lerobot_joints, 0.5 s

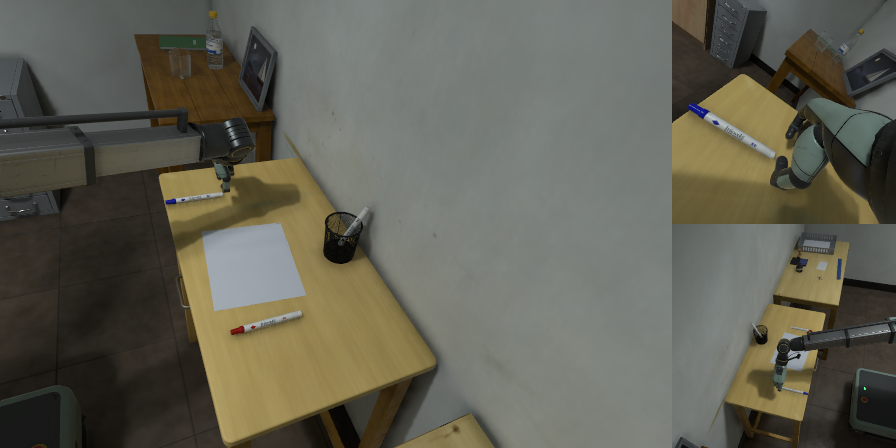R joints -18 81 185 185 37 -71 -81, 760 348 40, 1 0 -100, 1 100 0, 18, tips 17 24 106, 17 70 108, 6 44 74, -10 40 66. Torso joints 606. Camera 564 -604 731, 40 66 -64, 90 -41 13
{"j1.pos": -18.2, "j2.pos": 80.9, "j3.pos": 184.6, "j4.pos": 185.2, "j5.pos": 36.7, "j6.pos": -71.1, "j7.pos": -80.8, "grip.pos": 18, "thumb_x.pos": 16.9, "thumb_y.pos": 23.9, "thumb_z.pos": 106.4, "index_x.pos": 17.2, "index_y.pos": 69.7, "index_z.pos": 107.7, "middle_x.pos": 6.2, "middle_y.pos": 43.6, "middle_z.pos": 74.2, "ring_x.pos": -10.1, "ring_y.pos": 40.5, "ring_z.pos": 65.8, "t1.pos": 605.7}

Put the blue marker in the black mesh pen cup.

{"j1.pos": -18.3, "j2.pos": 80.5, "j3.pos": 185.1, "j4.pos": 185.8, "j5.pos": 37.1, "j6.pos": -71.4, "j7.pos": -80.6, "grip.pos": 19, "thumb_x.pos": 17.3, "thumb_y.pos": 23.6, "thumb_z.pos": 106.4, "index_x.pos": 17.2, "index_y.pos": 69.1, "index_z.pos": 107.7, "middle_x.pos": 6.2, "middle_y.pos": 43.6, "middle_z.pos": 74.3, "ring_x.pos": -10.1, "ring_y.pos": 40.5, "ring_z.pos": 65.9, "t1.pos": 605.7}
